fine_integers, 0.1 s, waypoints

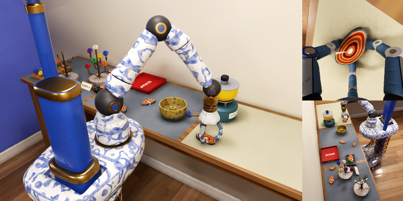R 334 -318 865, 0 0 -100, 99 -17 0, 60, tips 0 -38 147, 32 19 147, -33 19 146. Base. Camera -633 -614 1631, 74 45 -50, 50 -86 -3
33398,-31841,86510,-24013,-20240,13,6005,0,-3844,14655,3240,1935,14657,-3270,1913,14634,0,0,0

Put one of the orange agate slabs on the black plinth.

33344,-31835,86617,-24023,-20252,-38,4315,0,-3002,14398,2170,1281,14305,-2234,1280,14273,0,0,0
